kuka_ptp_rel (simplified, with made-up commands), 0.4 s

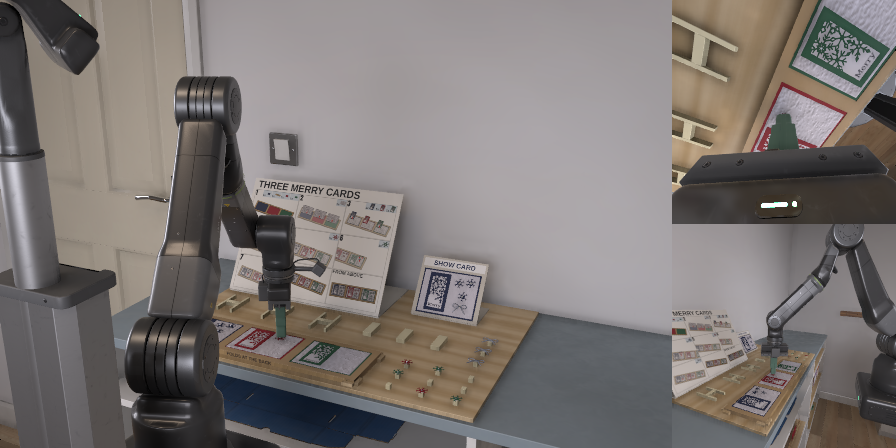R joints -19 44 94 0 43 79, 524 93 41, 0 0 -100, -86 -50 0, 0. Torso joints 486. Base. Camera -761 -711 756, 85 44 -30, 46 -89 -2

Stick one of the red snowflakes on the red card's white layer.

PTP_REL {A1 -0.23, A2 0.64, A3 0.23, A4 0.01, A5 -0.85, A6 0.23}
